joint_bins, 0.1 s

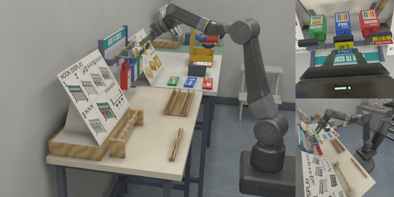R joints 23 29 45 22 59 -28, 699 -259 1117, 78 2 -63, -3 100 0, 59. Torso joints 251. Base. Camera 243 1537 1508, 22 -91 -35, -97 -24 1

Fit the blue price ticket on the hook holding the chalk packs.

128 128 130 128 126 127 122 128 128 128 128
